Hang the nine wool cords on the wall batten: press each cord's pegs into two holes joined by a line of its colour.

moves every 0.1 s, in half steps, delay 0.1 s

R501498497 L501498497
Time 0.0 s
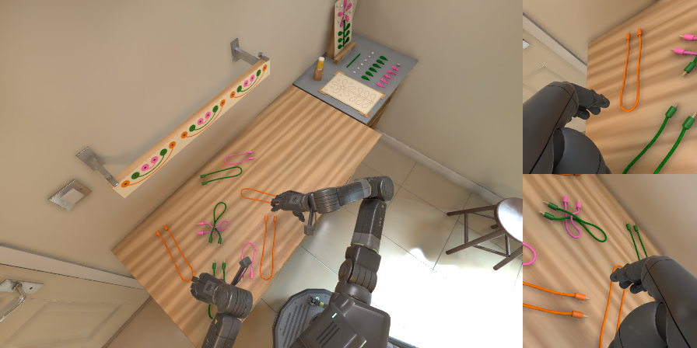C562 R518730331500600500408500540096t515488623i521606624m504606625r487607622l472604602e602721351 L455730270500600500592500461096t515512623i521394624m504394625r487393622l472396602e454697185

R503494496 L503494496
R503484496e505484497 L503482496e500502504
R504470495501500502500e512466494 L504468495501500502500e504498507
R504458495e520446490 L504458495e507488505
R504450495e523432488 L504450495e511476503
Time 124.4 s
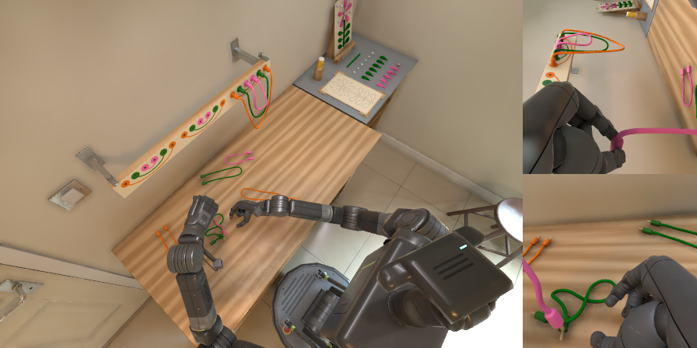C562 R465759334446571455436500577018t515524624i515571625m506543574r490540566l479539559e584744331 L446693327458568560438526426002t514466625i516442627m507455564r489458556l478458551e463716227

hold
hold
hold
hold
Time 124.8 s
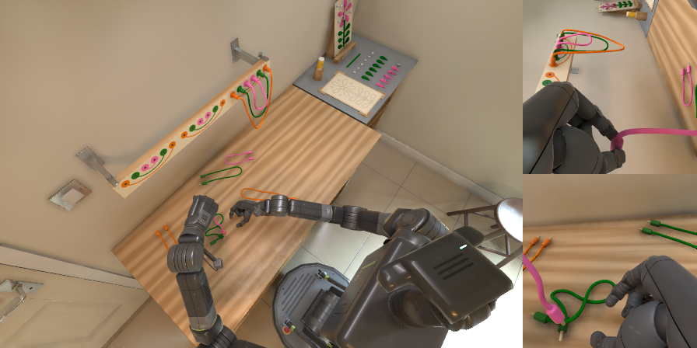C562 R465759334446571455436500577018t515524624i515571625m506543574r490540566l479539559e584744331 L446693327458568559438526426002t514466625i516442627m507455564r489458556l478458551e463716227

hold
hold
hold
hold
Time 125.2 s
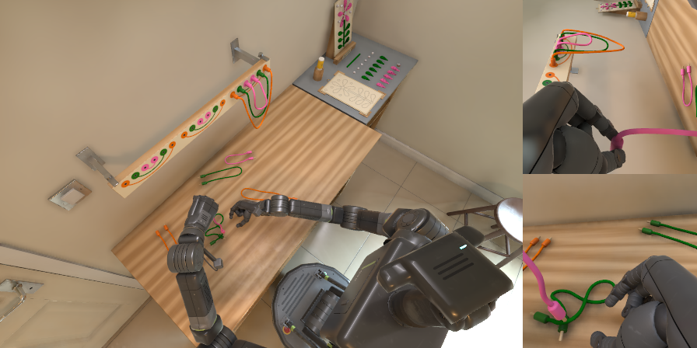C562 R465759334446571455436500577018t515524624i515571625m506543574r490540566l479539559e584744331 L446693327458568560438526426002t514466625i516442627m507455564r489458556l478458551e463716227

hold
hold
hold
hold
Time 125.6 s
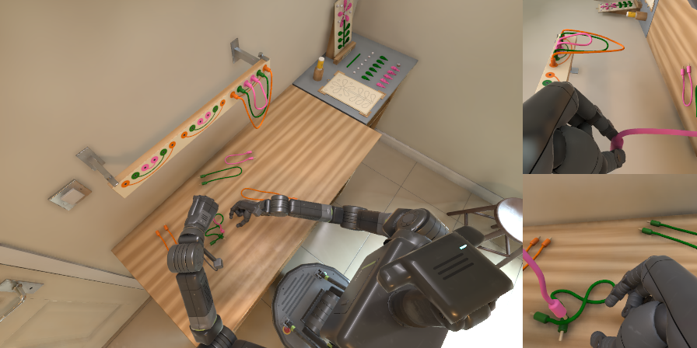C562 R465759334446571455436500577018t515524624i515571625m506543574r490540566l479539559e584744331 L446693327458568560438526426002t514466625i516442627m507455564r489458556l478458551e463716227

hold
hold
hold
R499496498
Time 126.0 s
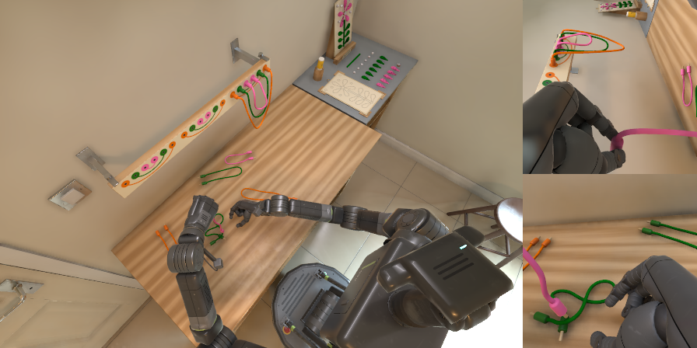C562 R465759334446571455436500577018t515524624i515571625m506543574r490540566l479539559e584744331 L446693327458568559438526426002t514466625i516442627m507455564r489458556l478458551e463716227

R484496486503500496500e480492506
R465494471506500495500e462484509
R452494460508500494500e448476513
R449494459508500494500e444478504
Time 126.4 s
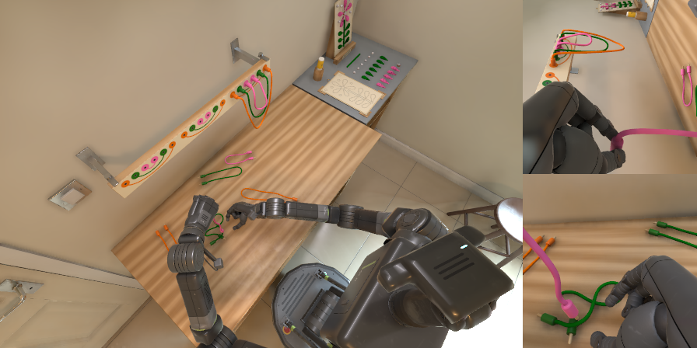C562 R461758331447573457436499577018t515524624i515571625m506543574r490540566l479539559e581743332 L447693327458568559438526426002t514466625i516442627m507455564r489458556l478458551e463716227

R459494465509500495500e452484494
R472494476507500496500
R487494489
hold
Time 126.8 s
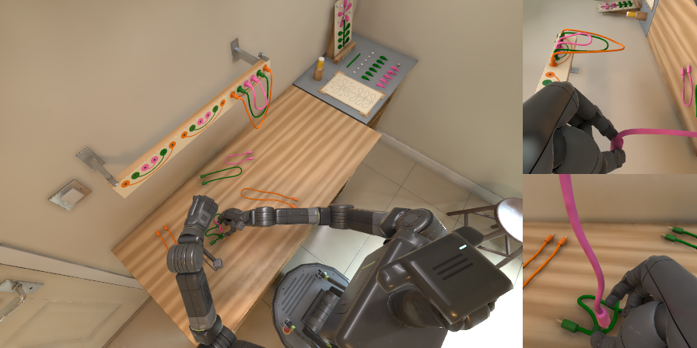C562 R453758325450577461436497577018t515524624i515571625m506543574r490540566l479539559e571739331 L446693327458568560438526426002t514466625i516442627m507455564r489458556l478458551e463716227

hold
hold
hold
R504492498504500503500
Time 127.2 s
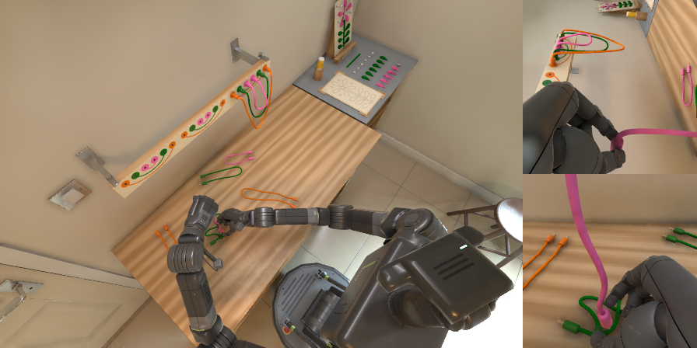C562 R453758325450577461436497577018t515524624i515571625m506543574r490540566l479539559e570739331 L446693327458568560438526426002t514466625i516442627m507455564r489458556l478458551e463716227

R504488498505500504500
R504490500
hold
hold
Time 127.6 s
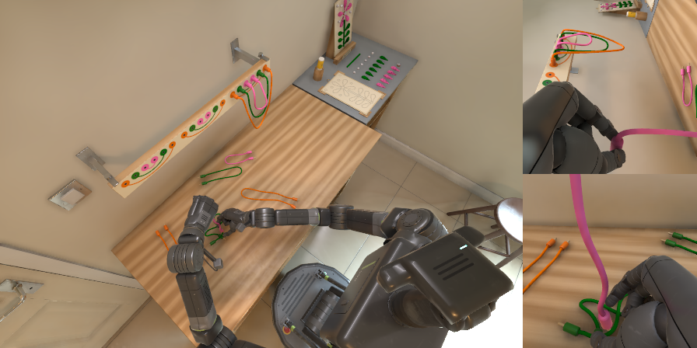C562 R453757324448577462436495577018t515524624i515571625m506543574r490540566l479539559e571740331 L446693327458568560438526426002t514466625i516442627m507455564r489458556l478458551e463716227

hold
hold
hold
R502494499t500502500i500495500 Lt500490497
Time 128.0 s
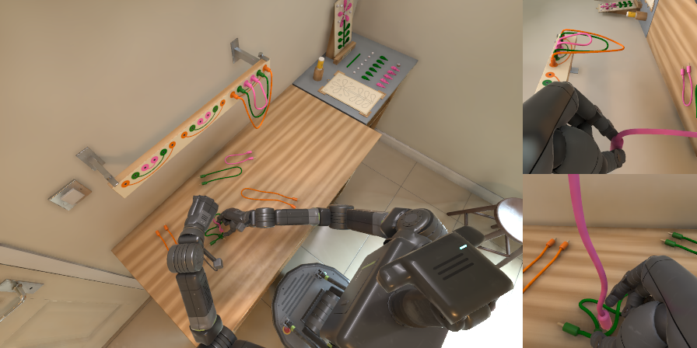C562 R453757325449577462436495577018t515524624i515571625m506543574r490540566l479539559e571740331 L446693327458568560438526426002t514466625i516442627m507455564r489458556l478458551e463716227

R502494499499500498500
Rt500503500i500495500
R503498501t500503500i501495500
Rt500503500i501495500
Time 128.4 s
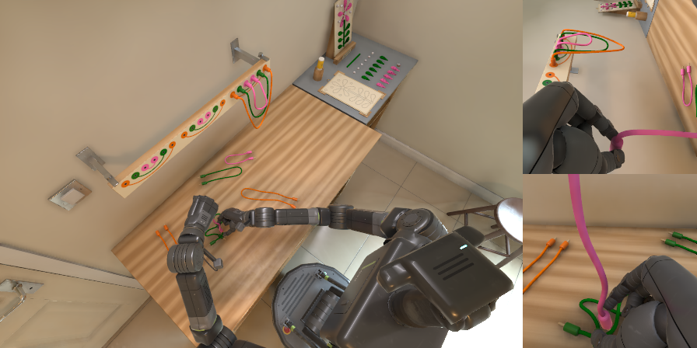C562 R453756324449577462436496577013t515526624i515566626m506543574r490540566l479539559e571739331 L446693327458568560438526426002t513466625i516442627m507455564r489458556l478458551e463716227

Rt500503500i501495500
Rt500503500i500495500
Rt500504500i500495500
Ri500495500
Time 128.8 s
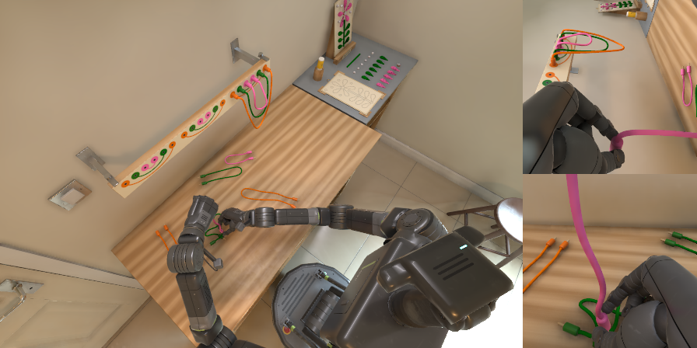C562 R453756325449577462436496577007t515529624i516560626m506543574r490540566l479539559e571739331 L446693327458568560438526426002t513466625i516442627m507455564r489458556l478458551e463716227

Rt500504500i501494500
Rt499499500i500496500
Rt500505499i501494498m500500499r500500499
Rt501510497i502491496m500500497r500500497l500500498 Lt502490497
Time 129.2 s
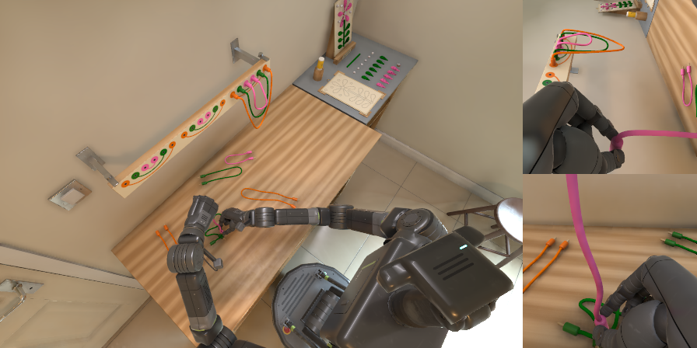C562 R453756325449577462436496577004t515530625i516556626m506543574r490540566l479539559e571739331 L446693327458568560438526426002t513466625i516442627m507455564r489458556l478458551e463716227

Rt502514496i502489495l501500497
Rt501512496i501490496m500500497l501500498
R502500499t500505499i500496499m500500501r500500501l501500500
R502502499t500498500i500500501m500500502r500500502l500500502
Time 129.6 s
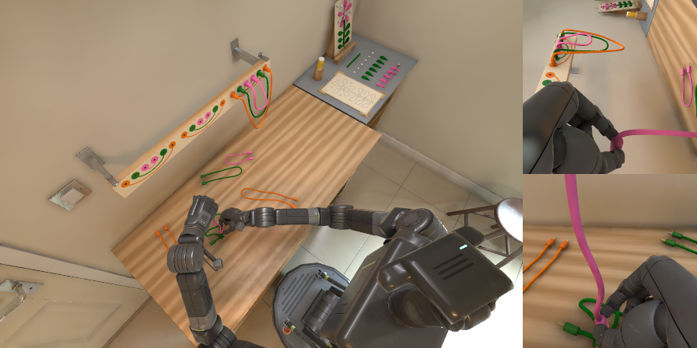C562 R453756325449577462436496577002t515532624i516555625m506544571r490540563l479539557e571739331 L446693327458568560438526426002t514466625i516442627m507455564r489458556l478458551e463716227

R502506499i500501500
R502506499t500497500i500501499
R502504499t500497500i500502499
Rt500494500i499509500
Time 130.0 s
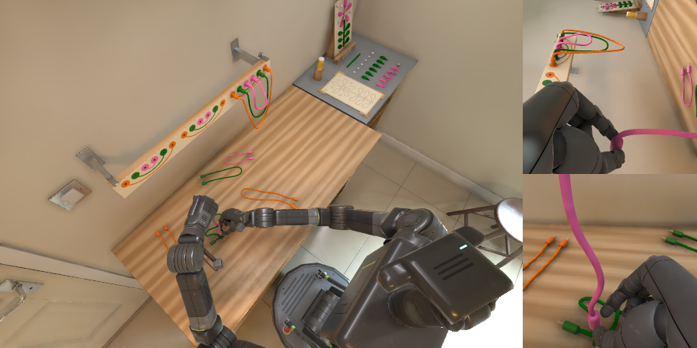C562 R453758324449577462436496577005t515530624i516556625m506544573r490540565l479539559e571740331 L446693327458568560438526426002t514466625i516442627m507455564r489458556l478458551e463716227

Rt500493500i499512500m500500501r500500501l500500501
Rt500496500
Rt500499500
Rt500502500
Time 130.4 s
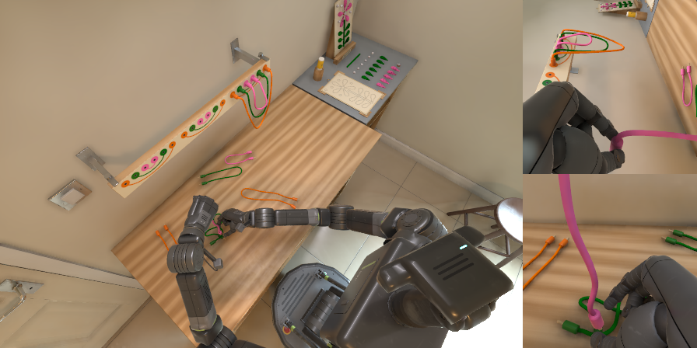C562 R453758324449577462436496577017t515523624i515567625m506544574r490540566l479539560e571740331 L446693327458568560438526426002t514466625i516442627m507455564r489458556l478458551e463716227

hold
hold
hold
hold
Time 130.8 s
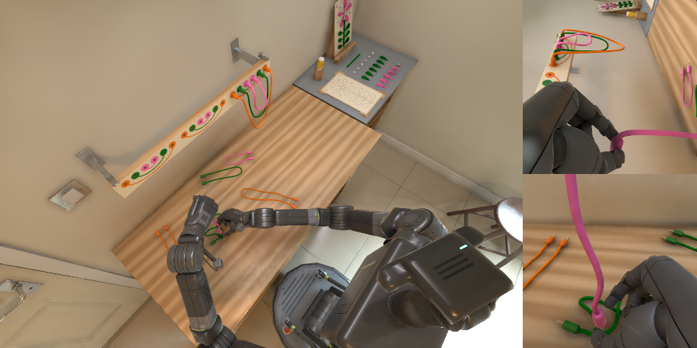C562 R453758324449577462436496577016t515525624i515568625m506544574r490540566l479539560e571740331 L446693327458568560438526426002t514466625i516442627m507455564r489458556l478458551e463716227

hold
hold
hold
Lt503489497
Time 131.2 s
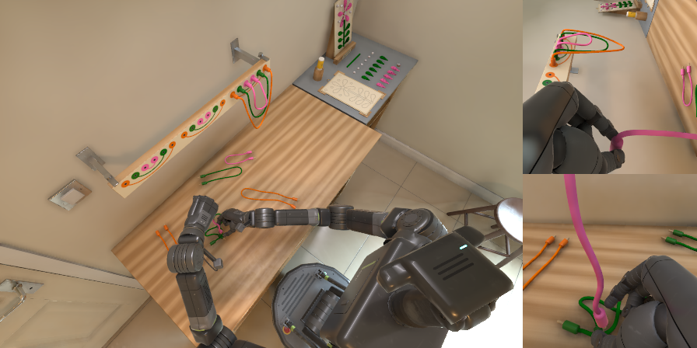C562 R453758324449577462436496577015t515525624i515568625m506544574r490540566l479539560e571740331 L446693327458568560438526426002t514466625i516442627m507455564r489458556l478458551e463716227

hold
hold
hold
hold
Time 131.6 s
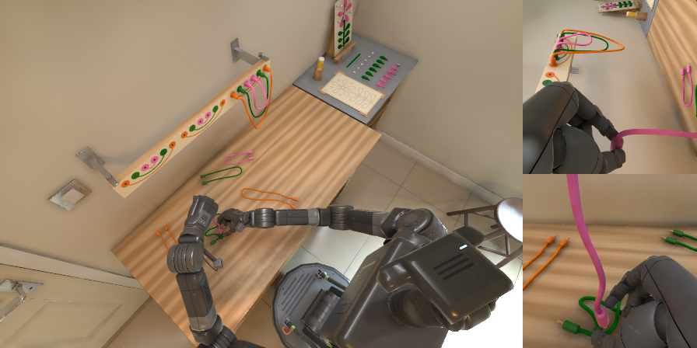C562 R453758324449577462436496577015t515525624i515568625m506544574r490540566l479539560e571740331 L446693327458568560438526426002t514466625i516442627m507455564r489458556l478458551e463716227

hold
hold
R497496499t500504500i500497500
R495494498501500502500
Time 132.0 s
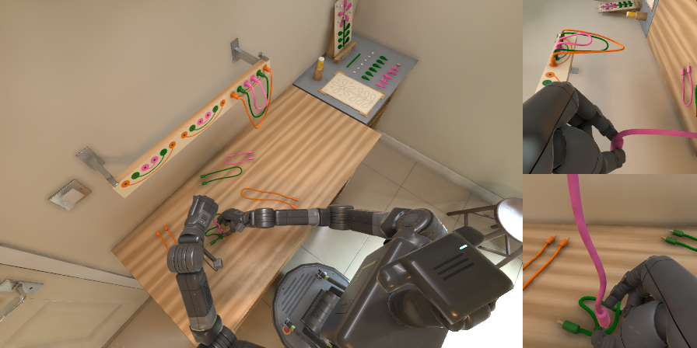C562 R453758324449577462436496577015t515525624i515568625m506544574r490540566l479539560e571740331 L446693327458568560438526426002t514466625i516442627m507455564r489458556l478458551e463716227

Rt500504500i500497500
R502498499t500503500i500496500
Rt500503500
Rt500503500i500496500
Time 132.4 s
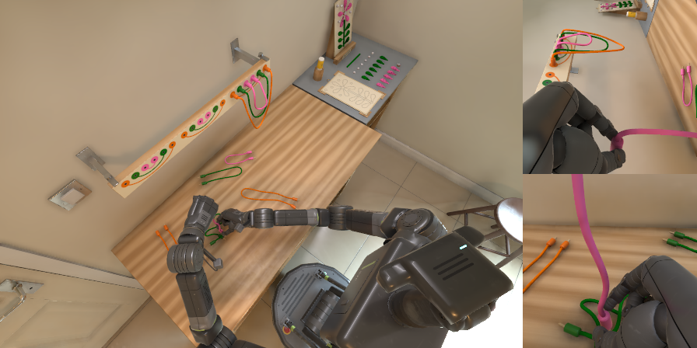C562 R452758324449577462436495577009t515530624i516564625m506544574r490540566l479539560e570739330 L446693327458568560438526426002t514466625i516442627m507455564r489458556l478458551e463716227

Rt500503500i500496500
Rt500503500i500496500
Rt500503500i500496500
Rt500501500
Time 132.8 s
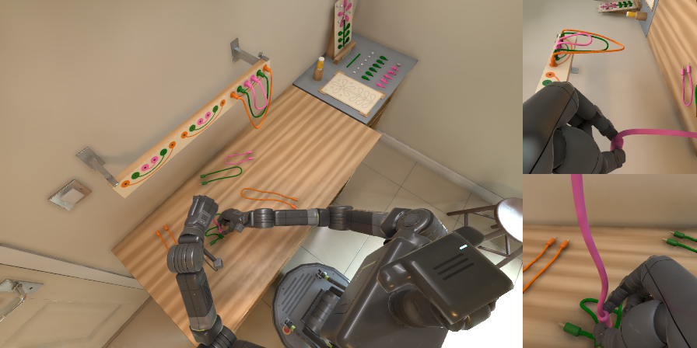C562 R452758324449577462436495577004t515533624i516560625m506544574r490540566l479539560e570739330 L446693327458568560438526426002t514466625i516442627m507455564r489458556l478458551e463716227

Rt500504499i501495499l500500499
Rt501509497i502491497m500500497r500500497l500500497
Rt501514495i502487495l501500497
R504486507503494501500m500500497 L504494503504500498500
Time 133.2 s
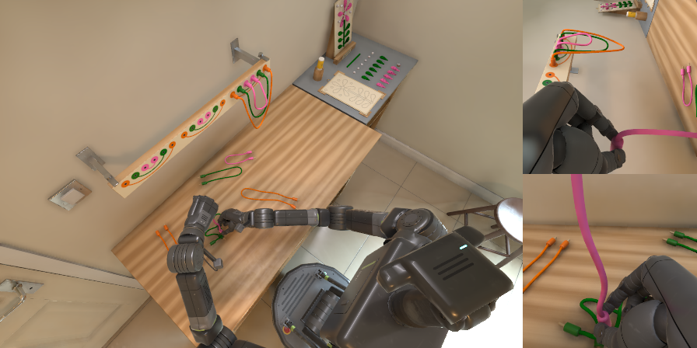C562 R452758324449577462436495577002t515534624i516558625m506544573r491540564l478539558e570740330 L446693327458568560438526426002t514466625i516442627m507455564r489458556l478458551e463716227

R506464520507482501500t501514496i502487495m500500497r500500497l501501498 L504484512508500494500
R509438536513472502500m500500497l501500498 L506474520511500490500
R513418547515466503500m500500497r500500497l500500498 L506466529514500488500
R516408553520466503500m500500497r499500497l500500498 L509462534516500487500
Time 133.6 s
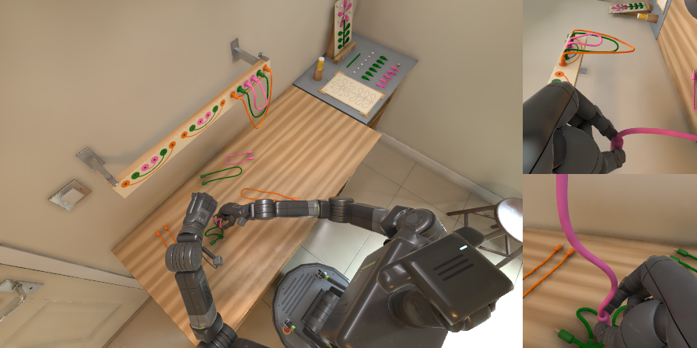C562 R453750329453579460426490567001t515535624i516558625m506544569r491540561l479540555e570736337 L447690330461567563439533428002t514466625i516442627m507455564r489458556l478458551e463716229

R517402554524466503500e505430583 L509462534516500487500
R516402553527470504500m500500497r500501497l500501498e505430574 L508460532516500487500
R516400553529472508500 L505460531516500487500
R516404548531476511500m500500497r500501498l500501498 L505460531516500487500
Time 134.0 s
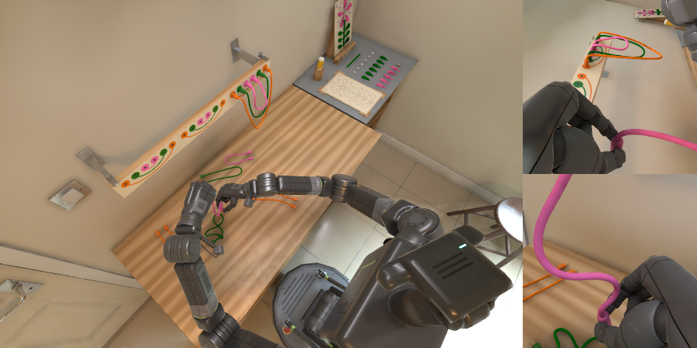C562 R456731340459584465414478546001t515535624i516558625m506544566r490540558l479540553e571723353 L448682337467563571443546432002t514466625i516442627m507455564r489458556l478458551e465715235

R519404549532480515500 L507462530516500487500
R519404549532484519500 L507462530518500486500t501489497
R520404551532486522500t502514495m500501499r500501499l500501499 L508462532518500486500
R519406549529488526500 L506462533516500487500e507490526
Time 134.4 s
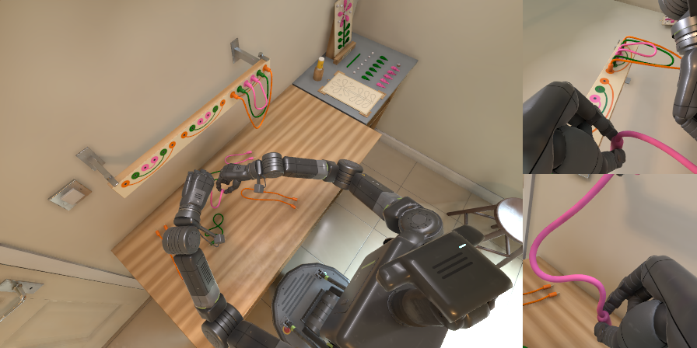C562 R459712351454586478413460527001t515535624i516558625m506544564r490541557l478541551e574712362 L449675344473557577448559438002t514466625i516442627m507455564r489458556l478458551e467714241

R520404551530490527500 L505460531516500487500e498484517
R520408548528490528500t502513496r499502499 L507462530516500487500e494480510
R520408548526490529500 L507462530518500486500e493480508
R519408549524492533500 L505462531518500486500e494478510
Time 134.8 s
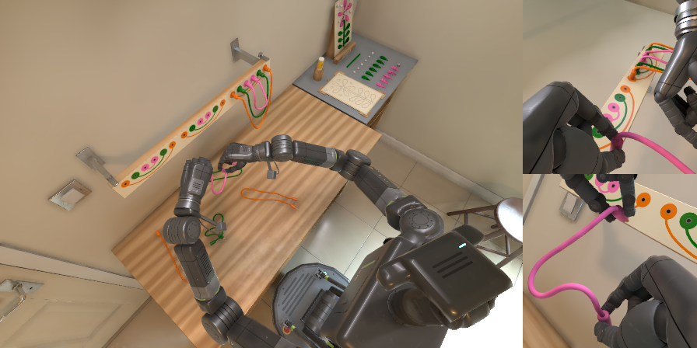C562 R462693362439579491421440511002t515535624i516558625m506545563r490543556l478542551e580706368 L450667351478551583454570445002t514466625i516442627m507455564r489458556l478458551e467711245

R520408551524492533500 L505462531515500485500e493478513
R520408552522492534500 L505462531516500487500e496478513
R520410551522490534500 L507462530516500487500e496478513
R520410551520490535500 L506462529518500486500e498478514
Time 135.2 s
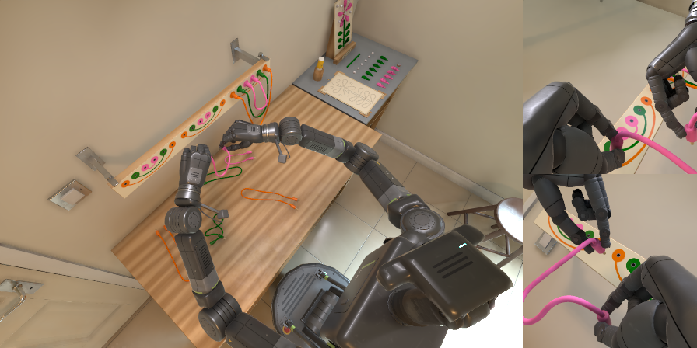C562 R465675373423564498437423496002t515535624i516558625m506545563r490543555l478542551e585701372 L451660358483543589461579454002t514466625i516442627m507455564r489458556l478458551e465706247

R518410552520490535500 L504462529518500486500e499478516
R518414547521488536500 L503464528516500487500e504482521
R514426540521488536500 L504470525516500487500e511492526
R511444530517488532500 L505476518516500487500
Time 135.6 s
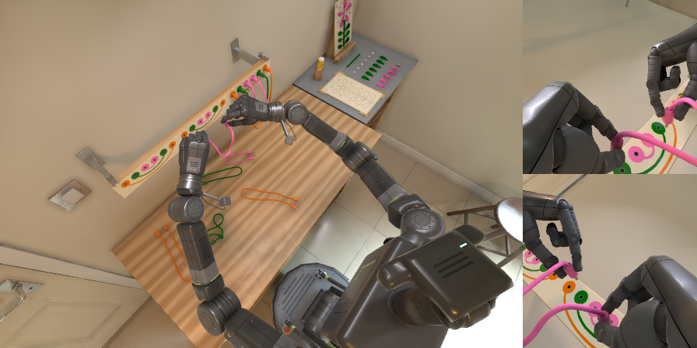C562 R468657384410543498458411480002t515535624i516558625m506545563r490543555l478542551e583699372 L451652365487534593468587463002t514466625i516442627m507455564r489458556l478458551e465702251

R508458520514490527500 L503482510512498489500
R506474511512494519500 L502488504507498492500
R501488502507498510500 L500492500504500495500
hold
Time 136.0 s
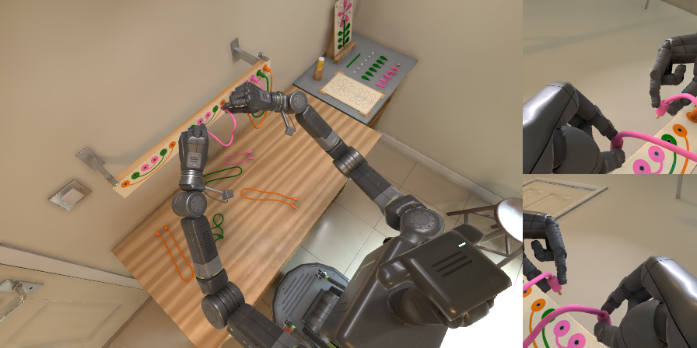C562 R469649388404528496474408470002t515535624i516558625m506545563r490543555l478542551e575702368 L452649368488528595475592469002t514466625i516442627m507455564r489458556l478458551e467702254

hold
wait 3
R502496495 L501496493
R499496494
R499496494
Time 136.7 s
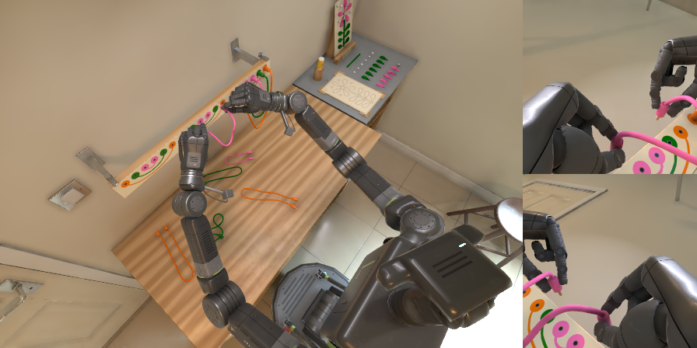C562 R469649388404527496475408470002t515535624i516558625m506545563r490543555l478542551e575702368 L452649368489528595475592470002t514466625i516442627m507455564r489458556l478458551e468703255

L502498495
hold
hold
R494506489 L506506503501498502500e499500498
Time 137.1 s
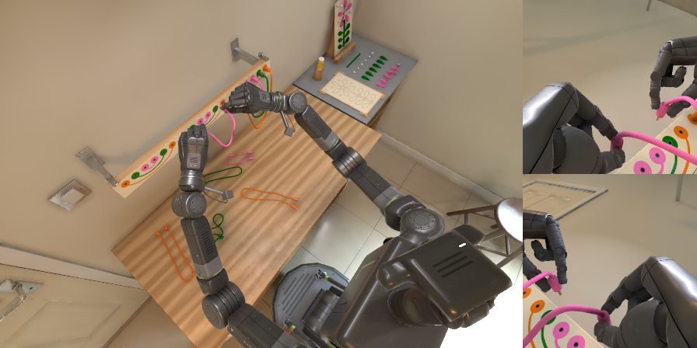C562 R469649388404528496475408470002t515535624i516558625m506545563r490543555l478542551e574702368 L452649367489528595475592470002t514466625i516442627m507455564r489458556l478458551e468703254

R488518481 L513518511502496504500e498502496
R480532474501500502500 L519528519504494503500e507510501
R475534473 L519534524504494503500
R472530481 L514532527504494503500
